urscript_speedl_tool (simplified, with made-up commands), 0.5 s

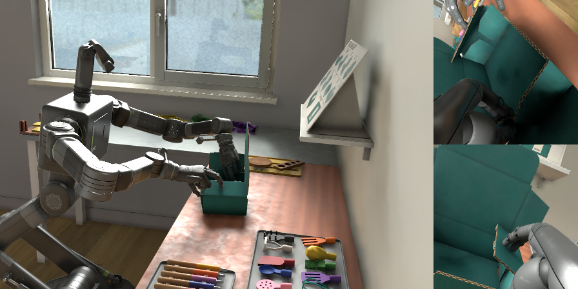R -2 645 1503, 55 80 23, 84 -53 -16, 75, tips 15 4 125, 24 94 126, 6 95 126, -10 40 64, -21 39 58. L 90 690 1711, 34 94 2, 2 -3 100, 0, tips 15 -40 124, 24 -52 126, 6 -52 125, -10 -43 56, -22 -42 51. Base. Camera 731, 1 30 95, 100 -4 0

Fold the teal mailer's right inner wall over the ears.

right: speedl(in_tool([-0.005, 0.004, 0.015, 0.02, -0.20, -0.01]), a=5)
right: rq_move(120)
right: set_thumb([0.003, 0.001, 0.001])
right: set_index([0.000, -0.005, 0.000])
right: set_middle([0.000, -0.008, 0.002])
right: set_ring([0.000, 0.001, -0.003])
right: set_little([-0.001, 0.002, -0.001])
left: speedl(in_tool([0.000, -0.001, 0.000, 0.00, -0.01, 0.00]), a=5)
left: rq_move(255)
left: set_thumb([0.000, 0.000, 0.000])
left: set_index([0.000, 0.000, 0.000])
left: set_middle([0.000, 0.000, 0.000])
left: set_ring([0.000, 0.000, 0.000])
left: set_little([0.000, 0.000, 0.000])
set_base([0.000, 0.000, 0.000])
